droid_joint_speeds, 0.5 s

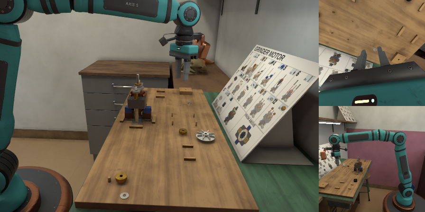R joints -29 12 85 0 83 -21, 688 349 146, 0 -1 -100, -77 64 0, 33. Camera 807 -484 357, -22 90 -38, 97 25 2

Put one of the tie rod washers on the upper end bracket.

[-0.05, 0.16, 0.05, 0.00, -0.21, 0.00, 0.70]
